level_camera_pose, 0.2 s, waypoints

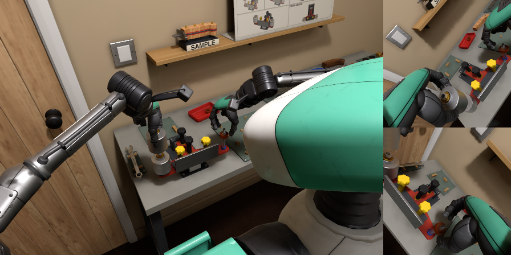R 79 481 602, -1 100 1, -72 -2 70, 40, tips 15 19 125, 23 74 126, 6 74 126, -10 41 66, -21 39 60. L -117 409 496, 1 100 1, 9 0 -100, 45, tips 15 -15 125, 25 -75 126, 6 -75 125, -10 -43 56, -22 -42 51. Base. Camera 627, -3 62 79, 100 5 0
R520620400499600501428498570040t500500500i500500500m500500500r500500500l500500500 L471602374501600501509500400045t500500500i500500500m500500500r500500500l500500500 B500500500

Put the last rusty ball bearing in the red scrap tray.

R520625400499600501428498570041t500500499r500500499l500500499 L471602374500600501509501400030t504458486i497523494m499521493
